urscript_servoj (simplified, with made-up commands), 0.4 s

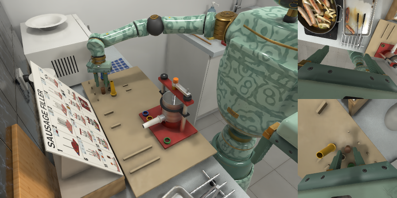R joints 88 48 -97 43 -100 89 -95, 573 -476 119, 11 18 -98, 87 -50 0, 35. L joints 136 46 -115 81 163 -128 77, 477 324 413, 0 0 -100, 0 -100 0, 110. Torso joints 417. Base. Camera 741 336 730, -35 -65 -67, -88 48 -1
right: servoj([1.5378, 0.8445, -1.6866, 0.7486, -1.7387, 1.5580, -1.6519])
right: rq_move(175)
left: servoj([2.3818, 0.8058, -1.9985, 1.4176, 2.8367, -2.2310, 1.3489])
left: rq_move(0)
set_torso([0.417])
set_base([0.000, 0.000, 0.0000])

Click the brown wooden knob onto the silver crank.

right: servoj([1.5123, 0.8319, -1.6784, 0.7343, -1.7304, 1.5340, -1.6479])
left: servoj([2.3809, 0.8050, -1.9984, 1.4161, 2.8366, -2.2311, 1.3483])
set_base([0.000, 0.000, 0.0001])
